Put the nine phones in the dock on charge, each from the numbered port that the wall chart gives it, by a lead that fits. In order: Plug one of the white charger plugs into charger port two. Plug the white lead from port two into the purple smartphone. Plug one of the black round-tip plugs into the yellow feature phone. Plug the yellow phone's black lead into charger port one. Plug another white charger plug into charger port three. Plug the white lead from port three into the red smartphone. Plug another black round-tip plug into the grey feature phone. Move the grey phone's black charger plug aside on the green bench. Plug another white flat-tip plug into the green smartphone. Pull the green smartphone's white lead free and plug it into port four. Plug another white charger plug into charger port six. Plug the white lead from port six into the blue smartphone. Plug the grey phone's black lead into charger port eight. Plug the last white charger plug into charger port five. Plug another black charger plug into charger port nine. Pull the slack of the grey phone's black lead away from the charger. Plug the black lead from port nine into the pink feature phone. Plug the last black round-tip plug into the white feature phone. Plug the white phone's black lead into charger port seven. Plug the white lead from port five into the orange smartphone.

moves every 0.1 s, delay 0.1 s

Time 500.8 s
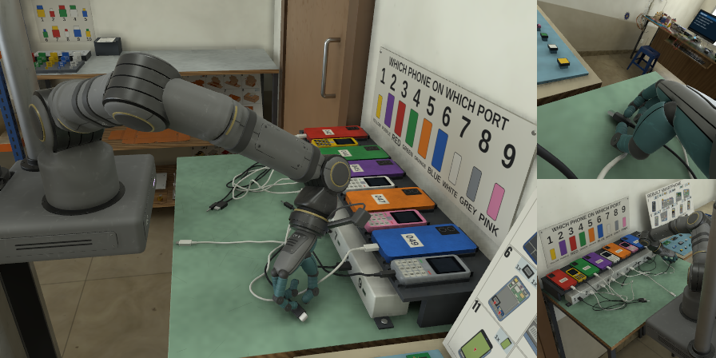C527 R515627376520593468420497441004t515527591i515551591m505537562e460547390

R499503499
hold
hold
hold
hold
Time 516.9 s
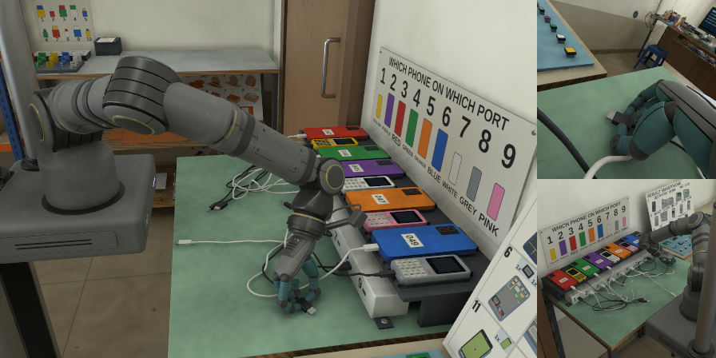C527 R516630378524593471423500436005t515525590i515550592m505537557e460548390

Rt500505499m500500497
Rt501506498i501494497
Ri501493497m500500498
Rm500501498
R500500499t501508497i502492496
R502495498500495500500t501513494i503488493
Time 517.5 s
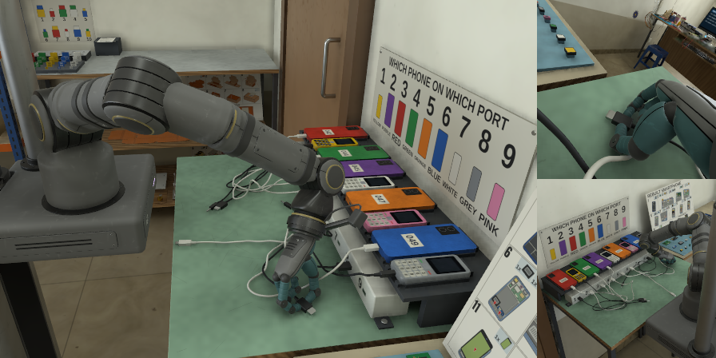C527 R516630378524593471423500436006t515525590i515549592m505538553e460548390

R504490496500490500500t501514493i502486492
R506487495500484500500t501511496i502490495
R507488495500480500500t500507498i501493497
R508492495500477500500
R508495496500475500500t501507497
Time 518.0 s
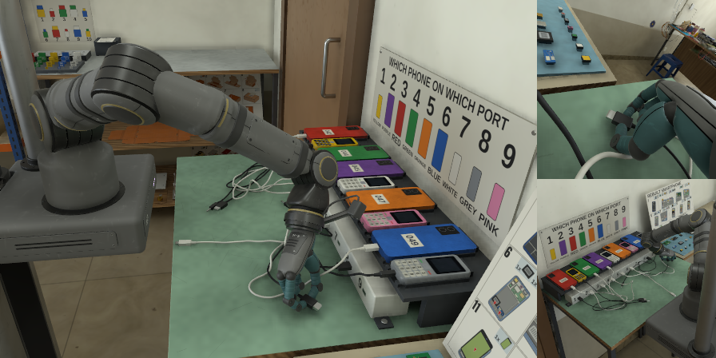C527 R518626377529593476436500423006t514526591i515549592m505538553e457544389

R509496496500474500500i502492496
R509497496500474500500e484490493
R509498496500474500500e484491492
R509498496500475500500e484492492
R510498498499475499500
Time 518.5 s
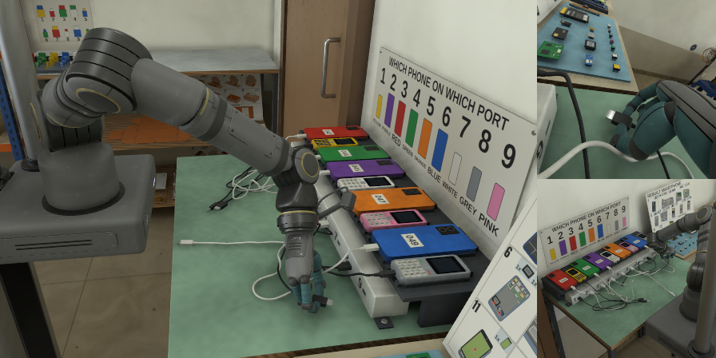C527 R522625376536593489470500404006t515526591i516549592m505538553e450538386

R512499501498475498500
R514500505497476497500
R516501508496477496500
R516502510496480495500
R514502509497483495500
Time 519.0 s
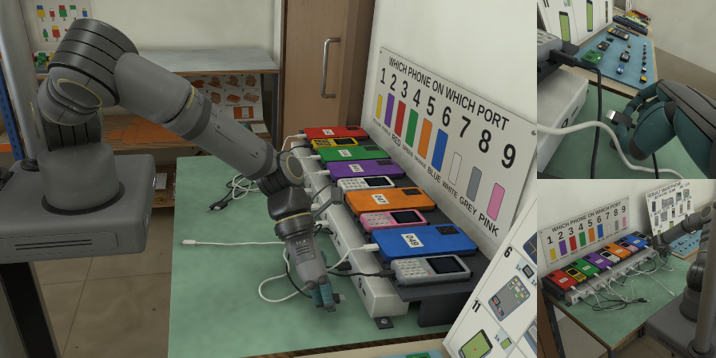C527 R528625378541591498503496400006t515526591i516549592m505538553e447536385

R509501506498489497500
hold
hold
hold
hold
R507499501501500500500
